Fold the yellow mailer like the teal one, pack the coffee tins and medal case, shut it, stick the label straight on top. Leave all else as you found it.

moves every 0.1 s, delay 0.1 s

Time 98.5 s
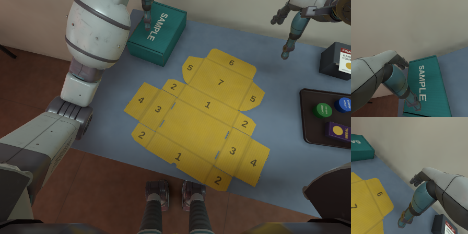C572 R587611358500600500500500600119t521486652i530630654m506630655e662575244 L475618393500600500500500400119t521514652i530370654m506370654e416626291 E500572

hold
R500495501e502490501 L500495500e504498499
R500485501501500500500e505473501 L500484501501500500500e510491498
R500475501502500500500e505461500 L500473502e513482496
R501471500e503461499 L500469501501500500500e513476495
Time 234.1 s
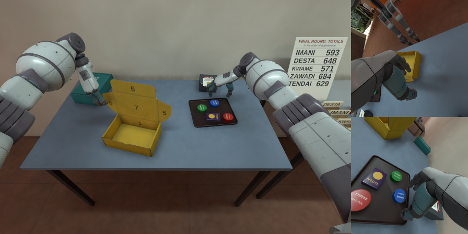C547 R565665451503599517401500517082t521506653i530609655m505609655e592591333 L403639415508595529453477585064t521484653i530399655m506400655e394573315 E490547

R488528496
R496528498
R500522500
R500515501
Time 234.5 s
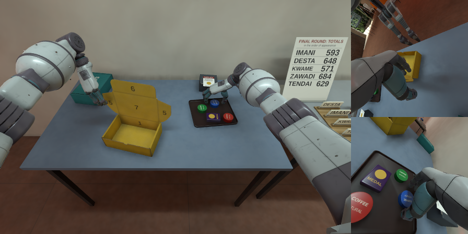C547 R561677450503599517401500517082t521506653i530609655m505609655e586595333 L403639415508595530453477585064t521484653i530399655m506400655e394573315 E490547

R500507500501500500500
R500503499 L500500500
hold
Rt500502500i500499500m501498500
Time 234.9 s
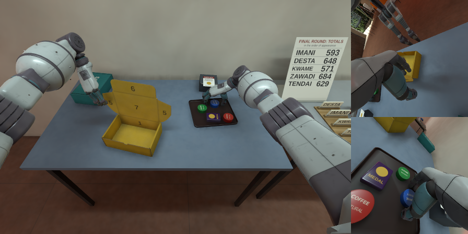C547 R561679450503598518401500517083t521506653i529610655m505609655e584595333 L403639415508595530453477585064t521484653i530399655m506400655e395573315 E490547

Rt500505500i500495500m501495500
Rt500509500i500491500m500491500
Rt500511500i501488500m500489500
Rt500511500i501488500m500489500
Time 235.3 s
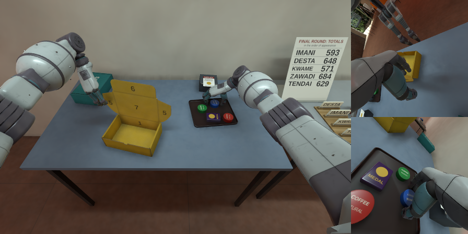C547 R561679450503598518401499517071t521512653i529605655m506603655e584595333 L404639415508595530453477585064t521484653i530399655m506400655e395573315 E490547

Rt500510500i500488500m500489500
Rt500509500i500488500m500489500
Rt500509500i500488500m500494500
Rt500501499i500500499m500500499
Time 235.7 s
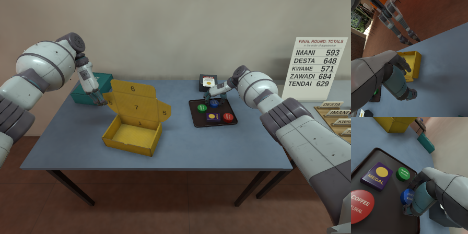C547 R560679450502598518401499517052t522521654i530594655m506591655e584595334 L403639415508595530453477585064t521484653i530399655m506400655e394573315 E490547

Rt500506499i500498499m500500499
Rt501511498i500496499m500498498
hold
Rt501512499i500492500m500494499
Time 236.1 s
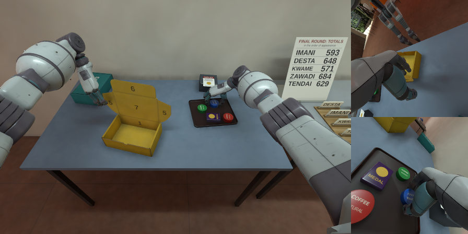C547 R561679450502598518401499517052t522522653i530594654m506592654e584595333 L403639415508595530453477585064t521484653i530399655m506400655e394573315 E490547

Ri500491499
hold
hold
hold
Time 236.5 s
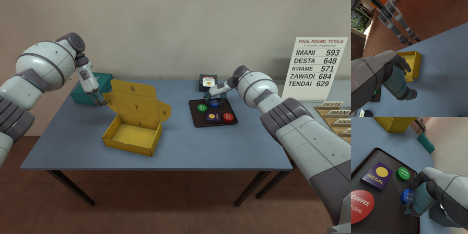C547 R561679450502598518401499517051t522522653i530594655m505591655e584595334 L403639415508595530453477585064t521484653i530399655m506400655e394573315 E490547

R501492500
R501480500
R501463501
R499453499e527492493
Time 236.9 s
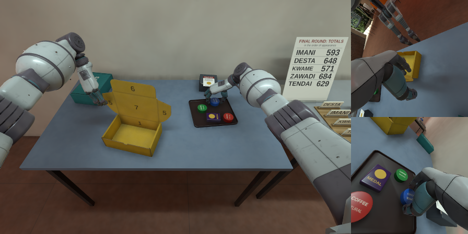C547 R561673450503598518401500517051t522521653i530593655m505591655e587596332 L403639415508595530453477585064t521484653i530399655m506400655e394573314 E490547

R494453490e534496488
R489460479
R483477466
R477489459
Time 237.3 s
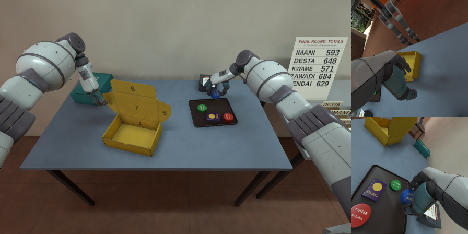C547 R558654444504598518401501517051t522521653i530593655m505591655e602596326 L403639415508595529453478585064t521484653i530399655m506400655e395573315 E490547

R475498454499501501500
R475500453
R474501454
R474501454500501502500
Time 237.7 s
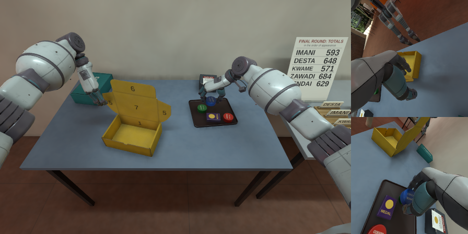C547 R547653424504598518402501518051t522521653i530593655m505591655e615603313 L403639415508595530453477585064t521484653i530399655m506400655e394573315 E490547

R475501454
R475501454e518504479
R475501454
R475501454499501500500t500512498
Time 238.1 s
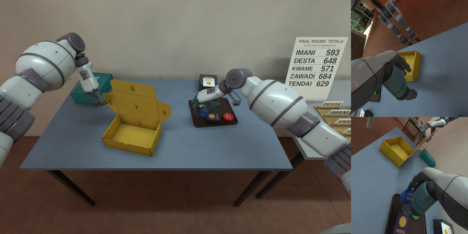C547 R536653404504598518402500519051t522521653i530593655m505591655e624606302 L403638415508595530453477585064t521484653i530399655m506400655e394573315 E490547

R475502454
R475500455
R475500454499501501500
R473500455
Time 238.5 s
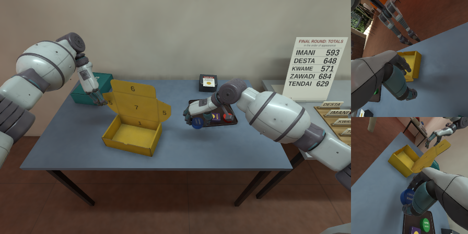C547 R525653383504598518402500520051t521522653i530593655m505591655e629608295 L403639415508595530453477585064t521484653i530399655m506400655e395573315 E490547

R468500462
R461500470
R453501484500501500500
R449501498
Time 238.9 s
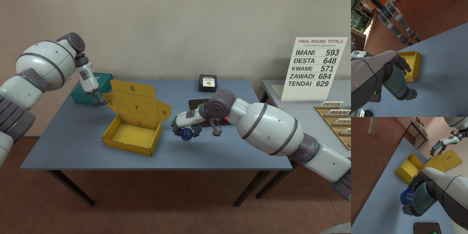C547 R509653368504598517402500521051t521522653i530593655m505591655e627613292 L403639415508595530453477585064t521484653i530399655m506400655e394573315 E490547

R448500508
R449500513
R451500516500501501500
R452500520
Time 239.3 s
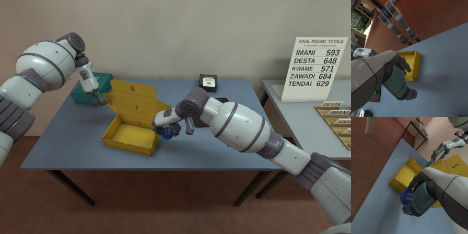C547 R487654372504598517403500523051t521522653i530593655m505591655e609621301 L403639415508595530453477585064t521484653i530399655m506400655e395573315 E490547

R454500523500501500500
R454500525
R454501526501501500500
R455501526
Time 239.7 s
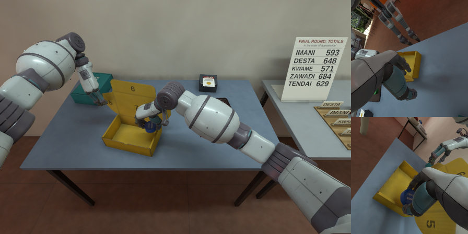C547 R466654382504599516403500524051t521522653i530593655m505591655e587623312 L403639415508595530453477585064t521484653i530399655m506400655e394573315 E490547

R456501526
R457505526
R463518522
R471531517
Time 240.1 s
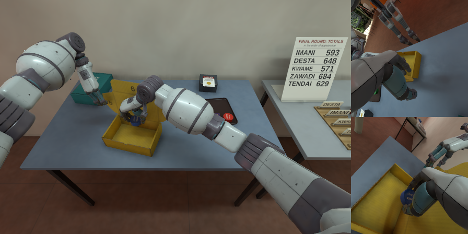C547 R447656393505599516403501524051t521522653i530593655m505591655e566621320 L403639415508595530453477585064t521484653i530399655m506400655e395573315 E490547

R485543509
R496547503
R502539500
R502524500
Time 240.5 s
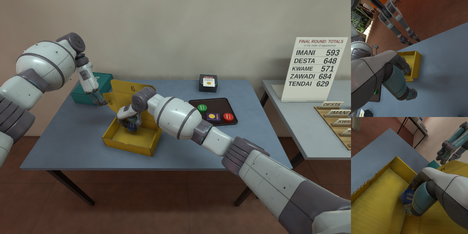C547 R441674396505599516403501524051t521522653i530593655m505591655e556623318 L403639415508595530453477585064t521484653i530399655m506400655e395573315 E490547

R502514500
R501511500
R501506500
hold
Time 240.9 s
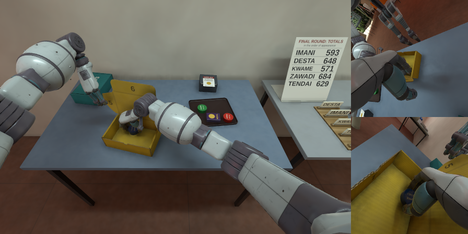C547 R441679397504598517403500525051t521521653i530593655m505591655e555625316 L403639415508595530453477585064t521484653i530399655m506400655e395573315 E490547

hold
hold
Rt500506499i500496499m500498499
Rt500501500i500500501m500499500
Rt500499500i500501500m500501500
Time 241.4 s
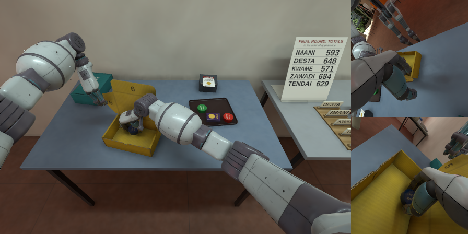C547 R441679397504598517403500525051t521521653i530593654m505591655e555626316 L403639415508595530453477585064t521484653i530399655m506400655e395573315 E490547

hold
Rt500499500i500502500m500502500
Ri500502500
Rt500496500i500505500m500505500
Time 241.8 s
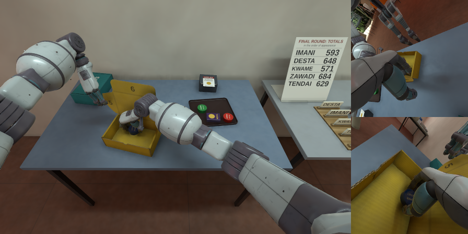C547 R441679397504598517403499525054t521519653i530594655m505593655e555626316 L403639415508595530453477585064t521484653i530399655m506400655e395573315 E490547

Ri500506500m500504500
Ri500506500
Rt500499500i500505500
R500490501i500504500
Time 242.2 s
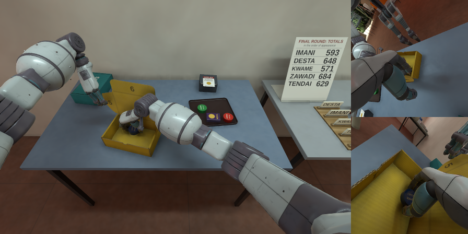C547 R441679397504598517403500525062t521516653i530598654m505597655e555626316 L403639415508595530453477585064t521484653i530399655m506400655e394573315 E490547

R499472501t500501500
R499456499i500499500m500502500
R499450495i500497500
R506455489500502500500t500497500i500501500m500506500
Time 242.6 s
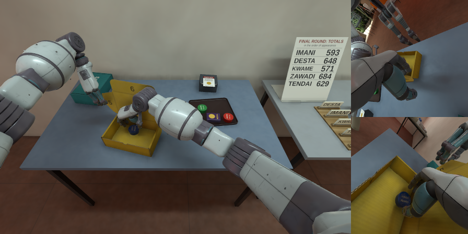C547 R441668396504598517403500525063t521516653i530602654m505597655e557623318 L403638415508595530453477585064t521484653i530399655m506400655e395573315 E490547

R519462484500506500500t500493500i500506500m500508500
R532476480499510500500t500493500i500507500m501508500
R541489478499512500500t500495500
R546498477499514499500e542511481
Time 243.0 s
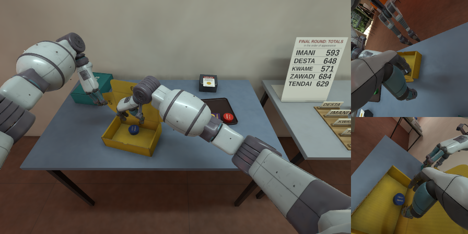C547 R447653391505598517405499530072t521512653i530604654m505604655e567623318 L403639415508595529453478585064t521484653i530399655m506400655e395573315 E490547

R546501478500515499500
R546501478500514500500
R546501477499514500500
R547501478499515499500
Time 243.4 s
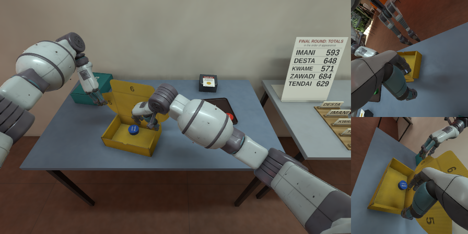C547 R469651380508598516414499552078t521509653i530607654m506607655e584628308 L403639415508595530453477585064t521484653i530399655m506400655e394573315 E490547

R547501479500515499500
R548501481500514499500
R549502485499514499500
R550501490499515499500
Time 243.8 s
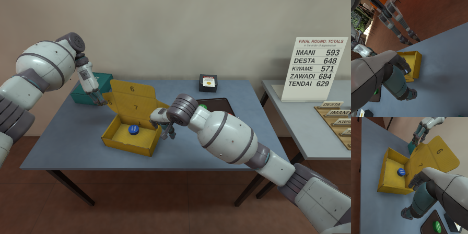C547 R487651372511598514426499567078t521509653i530607654m506607655e600630296 L403639415508595530453477585064t521484653i530399655m506400655e394573315 E490547

R551501494500515499500
R550501502500514499500
R548501513500514499500
R544501525500514499500
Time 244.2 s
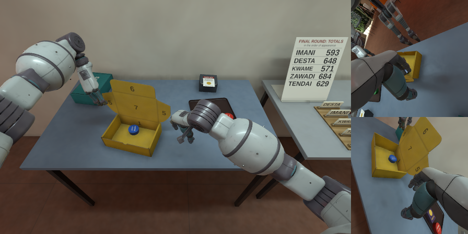C547 R511651368514599510444499583078t521509653i530607654m506607655e614629285 L403639415508595530453477585064t521484653i530399655m506400655e394573315 E490547

R538501534499514499500
R535501538500515500500e502493508
R534500539500515500500
R534501539500514499500
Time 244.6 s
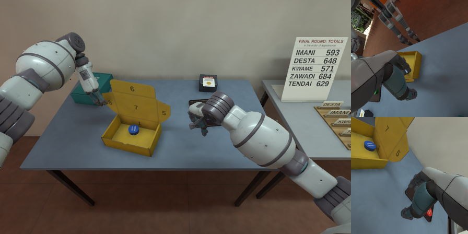C547 R529651381515599506464500593078t521509653i530607654m506607655e619626285 L403639415508595530453477585064t521484653i530399655m506400655e394573315 E490547

R534501539501514499500
R534505538501514499500
R534509538501514499500
R533511538501514499500
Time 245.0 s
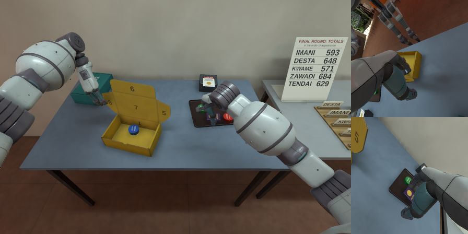C547 R544653398517599502485500599078t521509653i530607654m506607655e617624289 L403639415508595530453477585064t521484653i530399655m506400655e394573315 E490547

R532513538501514499500
R525510529501511500500
R512505514
R501501502501501499500
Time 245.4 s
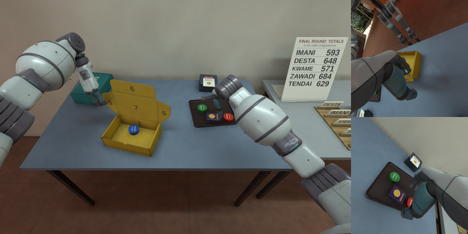C547 R558657413517599498505501600078t521509653i530607654m506607655e613624294 L403639415508595530453477585064t521484653i530399655m506400655e394573315 E490547

hold
R499500500
R498507504t500504500i500496500m500496500
R495519511500501500500i500497500m500499499
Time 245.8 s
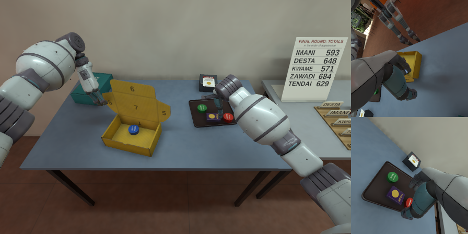C547 R558657414517598499506500600078t521509653i530607654m506607655e612624294 L403638415508595530453477585064t521484653i530399655m506400655e394573315 E490547

R493527515500502500500t501508500i500495500m500498499e485505506
R492528516501503500500t500501500i500499500m500498500e484505507
R495528512t500502500i500497500
R497530505t500498500i500501500
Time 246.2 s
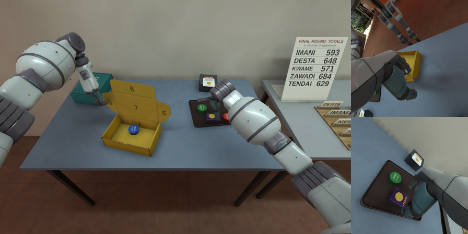C547 R556667419517598498509500600069t522515653i530603654m506605654e606626297 L403639415508595530453477585064t521484653i530399655m506400655e394573315 E490547

R500526501
R501520499i500501500
R500512499
hold
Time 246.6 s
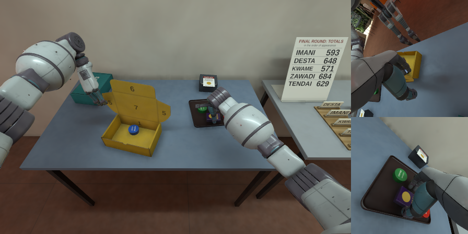C547 R555677421517598499510500600070t521514653i530603654m506603655e603629296 L403639415508595530453477585064t521484653i530399655m506400655e394573315 E490547

hold
R500501500t500502500i500498500m500498500
Rt500505500i500494500m500495500
Rt500508500i500491500m500491500
Rt500511500i500489500m500489500
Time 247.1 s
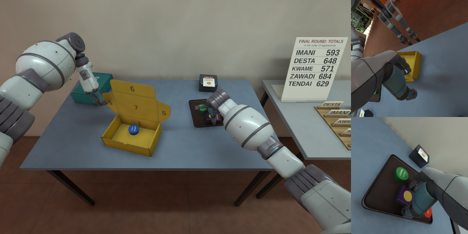C547 R555680421517599499509499600067t521515653i530602654m506601655e603629296 L403639415508595530453477585064t521484653i530399655m506400655e394573315 E490547

Rt500511500i500488500m500489500
Rt500498500i500488500m499500500
Rt500503499i500499500m500499499
Rt500509498i500498499m500498498
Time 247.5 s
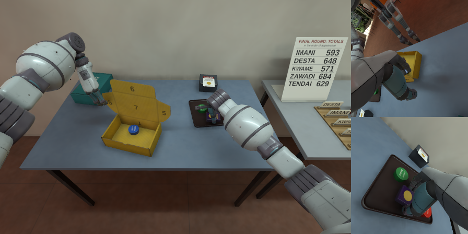C547 R555679421517599499509499600055t521519654i529593655m506594655e603629295 L403639415508595530453477585064t521484653i530399655m506400655e394573315 E490547

Rt501516498i500497499m500496499
Rt501513498
Rt501513499i500494499m500495499
Ri500493499
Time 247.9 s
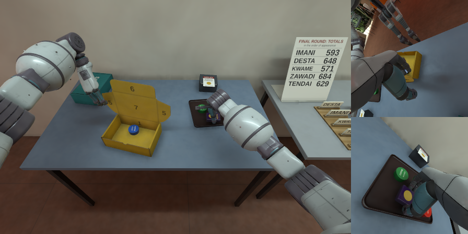C547 R555680421517599499509499600054t522520653i529594655m506594655e603629295 L403639415508595530453477585064t521484653i530399655m506400655e394573315 E490547

Rm500494499
R500499500
R500491500
R500479501
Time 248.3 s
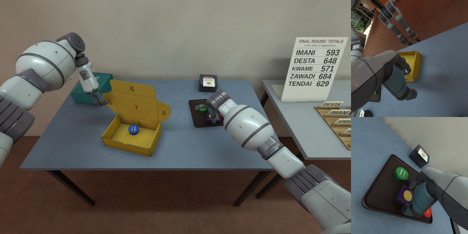C547 R555679420517598499509499600054t522520653i529593654m506594655e603629295 L403639415508595530453477585064t521484653i530399655m506400655e394573315 E490547

R500463501
R499454498
R494453491499496500500e512487506
R487459482499491500500e516488501
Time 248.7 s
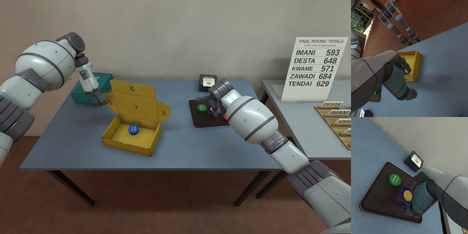C547 R555665420517599499509499600054t522520653i529593654m506594655e605626297 L403638415508595530453477585064t521484653i530399655m506400655e394573315 E490547

R479474471499487500500
R473490462499486500500
R469498458499485500500
R469499457499485500500
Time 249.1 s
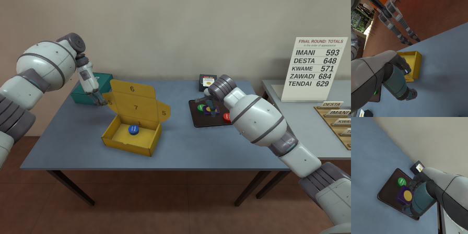C547 R545653407518598503489499599054t522520653i529593654m506594655e611624295 L403639415508595529453478585064t521484653i530399655m506400655e395573315 E490547

R469500457499485501500
R469502457499485501500
R470502457499485500500
R469501458499485500500e508501491
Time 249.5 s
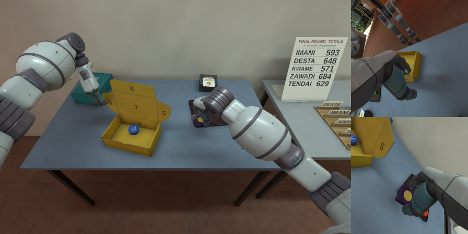C547 R531653388517598507467499594054t522520653i529593654m506594655e616626288 L403639415508595530453477585064t521484653i530399655m506400655e395573315 E490547

R468501458499485501500
R467501459499485501500
R463501465499485500500
R458501472499485500500
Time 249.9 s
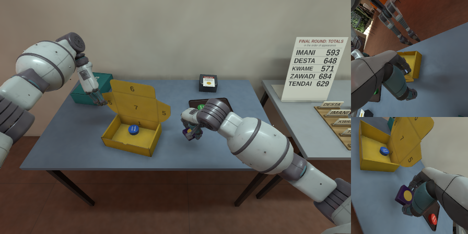C547 R517653371515598511447499585054t522520653i529593654m506594655e618627284 L403638415508595530453477585064t521484653i530399655m506400655e394573315 E490547

R453500482499485501500
R449500491499485501500
R448500497499485500500t499513498
R449501500499485500500
